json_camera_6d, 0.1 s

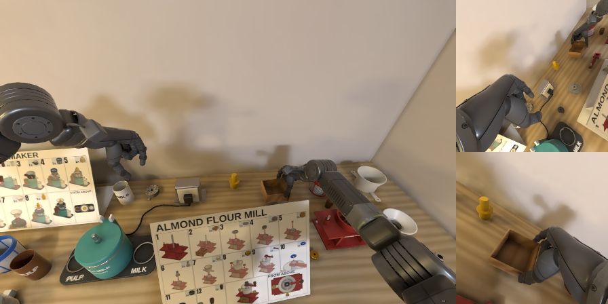R 228 142 793, -20 78 60, -13 -63 77, 54, tips 15 0 125, 15 93 126, 6 44 68, -9 40 60, -21 39 55. L -235 39 473, 7 80 60, -38 58 -72, 22, tips 16 -21 124, 15 -71 125, 6 -44 75, -10 -40 66, -21 -39 60. Base. Camera 692, 0 -78 -63
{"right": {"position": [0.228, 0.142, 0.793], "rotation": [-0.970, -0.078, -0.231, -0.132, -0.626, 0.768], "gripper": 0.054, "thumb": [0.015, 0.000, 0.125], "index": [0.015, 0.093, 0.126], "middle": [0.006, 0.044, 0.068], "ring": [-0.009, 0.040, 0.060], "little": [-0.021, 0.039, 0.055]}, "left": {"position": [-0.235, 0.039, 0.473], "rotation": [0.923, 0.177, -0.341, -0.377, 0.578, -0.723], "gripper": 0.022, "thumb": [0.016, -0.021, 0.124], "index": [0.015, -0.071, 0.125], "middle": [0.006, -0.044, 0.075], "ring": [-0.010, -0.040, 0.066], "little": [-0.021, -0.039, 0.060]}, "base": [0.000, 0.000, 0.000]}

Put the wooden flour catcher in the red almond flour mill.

{"right": {"position": [0.247, 0.116, 0.749], "rotation": [-0.969, -0.090, -0.229, -0.124, -0.627, 0.769], "gripper": 0.039, "thumb": [0.017, 0.037, 0.122], "index": [0.017, 0.056, 0.123], "middle": [0.006, 0.044, 0.065], "ring": [-0.009, 0.041, 0.057], "little": [-0.021, 0.040, 0.053]}, "left": {"position": [-0.212, 0.064, 0.501], "rotation": [0.892, 0.157, -0.424, -0.434, 0.563, -0.704], "gripper": 0.021, "thumb": [0.015, -0.021, 0.124], "index": [0.015, -0.072, 0.125], "middle": [0.006, -0.044, 0.075], "ring": [-0.010, -0.040, 0.065], "little": [-0.022, -0.039, 0.060]}, "base": [0.000, 0.000, 0.000]}
